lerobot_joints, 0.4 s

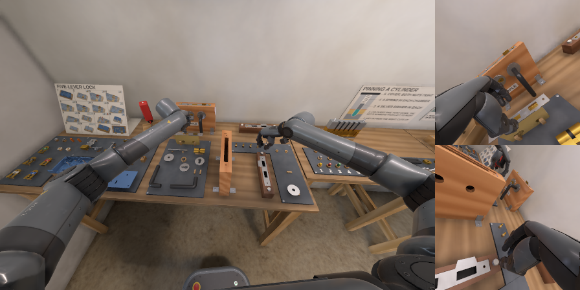R joints 37 69 -45 101 77 -47 -3, 620 -274 94, 0 0 -100, 80 60 0, 11, tips 17 33 124, 25 61 124, 6 61 125, -13 40 67. L joints 56 34 -52 73 36 -57 42, 759 116 125, 9 -1 -100, -99 14 -9, 40, tips 17 -19 124, 26 -75 125, 6 -75 124, -13 -41 67. Torso joints 705. Base. Camera 131 -6 613, 70 -5 -71, -7 -100 0
{"right_j1.pos": 37.4, "right_j2.pos": 69.4, "right_j3.pos": -45.2, "right_j4.pos": 100.5, "right_j5.pos": 77.2, "right_j6.pos": -47.1, "right_j7.pos": -3.3, "right_grip.pos": 12, "right_thumb_x.pos": 17.1, "right_thumb_y.pos": 33.1, "right_thumb_z.pos": 123.7, "right_index_x.pos": 24.8, "right_index_y.pos": 61.3, "right_index_z.pos": 124.2, "right_middle_x.pos": 5.6, "right_middle_y.pos": 60.8, "right_middle_z.pos": 124.5, "right_ring_x.pos": -13.1, "right_ring_y.pos": 40.3, "right_ring_z.pos": 66.5, "left_j1.pos": 56.3, "left_j2.pos": 33.7, "left_j3.pos": -52.0, "left_j4.pos": 72.9, "left_j5.pos": 36.5, "left_j6.pos": -56.9, "left_j7.pos": 42.1, "left_grip.pos": 41, "left_thumb_x.pos": 16.7, "left_thumb_y.pos": -18.7, "left_thumb_z.pos": 123.5, "left_index_x.pos": 26.1, "left_index_y.pos": -74.9, "left_index_z.pos": 124.7, "left_middle_x.pos": 5.6, "left_middle_y.pos": -74.7, "left_middle_z.pos": 124.0, "left_ring_x.pos": -13.2, "left_ring_y.pos": -40.8, "left_ring_z.pos": 66.5, "t1.pos": 705.1, "forward.pos": 0.0, "left.pos": 0.0, "turn_left.pos": 0.0}

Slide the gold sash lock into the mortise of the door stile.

{"right_j1.pos": 37.4, "right_j2.pos": 69.3, "right_j3.pos": -45.3, "right_j4.pos": 100.4, "right_j5.pos": 77.1, "right_j6.pos": -47.1, "right_j7.pos": -3.3, "right_grip.pos": 12, "right_thumb_x.pos": 17.1, "right_thumb_y.pos": 33.4, "right_thumb_z.pos": 123.9, "right_index_x.pos": 25.2, "right_index_y.pos": 61.4, "right_index_z.pos": 124.1, "right_middle_x.pos": 5.6, "right_middle_y.pos": 60.6, "right_middle_z.pos": 124.6, "right_ring_x.pos": -13.2, "right_ring_y.pos": 40.3, "right_ring_z.pos": 65.8, "left_j1.pos": 55.8, "left_j2.pos": 33.9, "left_j3.pos": -53.8, "left_j4.pos": 72.1, "left_j5.pos": 36.3, "left_j6.pos": -54.8, "left_j7.pos": 43.1, "left_grip.pos": 41, "left_thumb_x.pos": 16.7, "left_thumb_y.pos": -18.4, "left_thumb_z.pos": 123.6, "left_index_x.pos": 25.6, "left_index_y.pos": -74.6, "left_index_z.pos": 124.6, "left_middle_x.pos": 5.6, "left_middle_y.pos": -74.9, "left_middle_z.pos": 124.1, "left_ring_x.pos": -13.1, "left_ring_y.pos": -41.0, "left_ring_z.pos": 66.7, "t1.pos": 705.8, "forward.pos": 0.1, "left.pos": 0.0, "turn_left.pos": 0.0}
